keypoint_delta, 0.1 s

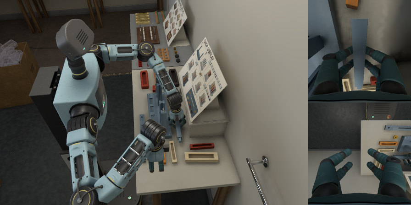R -26 868 469, 0 100 0, -9 0 100, 36, tips 19 -26 131, 19 26 131, -19 26 131, -19 -26 131. L 101 1136 875, 11 99 0, 99 -11 5, 14, tips 19 14 129, 19 -16 130, -19 -16 130, -19 14 129. Base. Camera 1180, -3 73 68, 100 4 0

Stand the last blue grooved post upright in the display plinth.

R499500500502500496501500505t500500500i500500500m500500500r500499500 L492465500482503497510499497t500489495i500520491m500521490r500480491 B500500500
